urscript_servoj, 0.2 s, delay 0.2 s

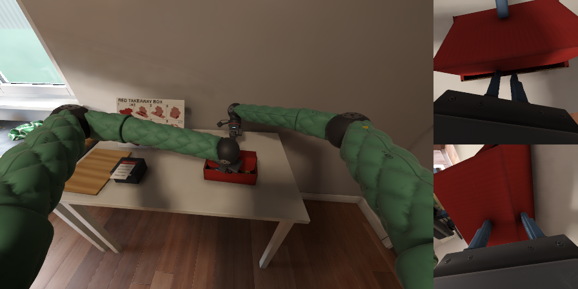R joints 85 17 -101 66 125 -104 -37, 808 -16 93, -69 4 -72, 72 -4 -69, 64. L joints 86 33 -101 125 52 -83 72, 654 6 109, 46 -2 -89, -39 -91 -17, 22. Torso joints 653. Base. Head 5 38. Camera 151 9 644, 78 7 -62, 9 -100 0
servoj([1.4805, 0.3013, -1.7595, 1.1511, 2.1731, -1.8088, -0.6514]) # right
rq_move(106) # right
servoj([1.5025, 0.5697, -1.7641, 2.1859, 0.9004, -1.4423, 1.2646]) # left
rq_move(205) # left
set_torso([0.653])
set_base([0.000, 0.000, 0.0000])
set_head([0.0881, 0.6616])

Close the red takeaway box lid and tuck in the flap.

servoj([1.4850, 0.3201, -1.7650, 1.2046, 2.1196, -1.7477, -0.6354]) # right
rq_move(107) # right
servoj([1.4925, 0.5715, -1.7355, 2.1456, 1.0583, -1.4254, 1.1925]) # left
set_base([0.000, 0.000, -0.0001])
